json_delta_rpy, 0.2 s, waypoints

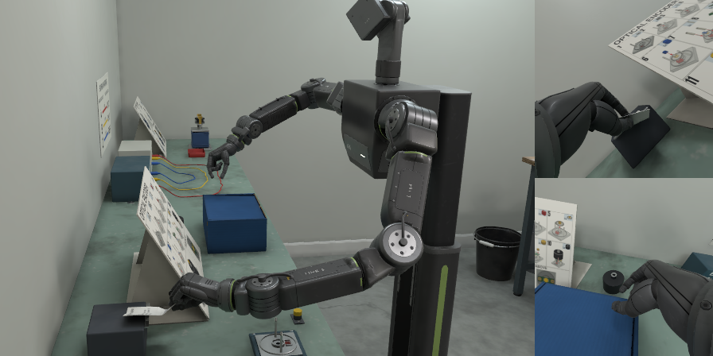R 471 -335 185, 11 52 -85, 98 -20 0, 9, tips 13 23 105, 13 54 105, 6 37 62, -8 34 55, -18 33 49. L 627 347 97, 68 -28 -68, -63 27 -73, 0, tips 13 -32 104, 14 -42 105, 5 -38 53, -8 -35 48, -18 -35 43. Base. Camera 633 1399 655, -18 -95 -26, -98 18 2

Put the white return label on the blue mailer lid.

{"right": {"position": {"x": 1.4, "y": -0.1, "z": -0.9}, "rotation": {"roll": 0.0, "pitch": 0.1, "yaw": 0.0}, "thumb": {"thumb_x": -0.1, "thumb_y": 0.1, "thumb_z": 0.0}, "index": {"index_x": -0.1, "index_y": 0.2, "index_z": 0.0}, "ring": {"ring_x": -0.1, "ring_y": 0.1, "ring_z": -0.7}, "little": {"little_x": 0.2, "little_y": 0.2, "little_z": -0.2}}, "left": {"position": {"x": -18.0, "y": -0.8, "z": 35.2}, "rotation": {"roll": -0.2, "pitch": 0.0, "yaw": -0.3}, "thumb": {"thumb_x": 0.0, "thumb_y": -7.0, "thumb_z": -2.0}, "index": {"index_x": 0.7, "index_y": 6.3, "index_z": -2.5}, "middle": {"middle_x": 0.0, "middle_y": 0.0, "middle_z": -0.1}, "ring": {"ring_x": -0.6, "ring_y": -0.4, "ring_z": -0.4}, "little": {"little_x": 0.3, "little_y": -0.1, "little_z": -0.1}}}
